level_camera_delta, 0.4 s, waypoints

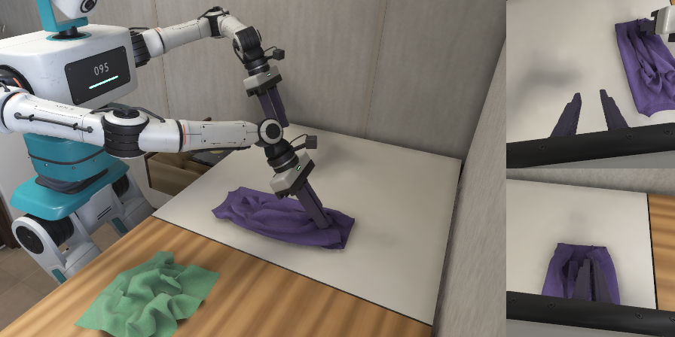R 166 576 720, 54 82 -22, -48 8 -88, 5. L 78 458 1016, 37 91 -21, -49 0 -87, 39. Base. Camera 1417, 0 51 86, 100 1 0

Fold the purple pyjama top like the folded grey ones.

R503500501500500498499 L500500500 B500500500
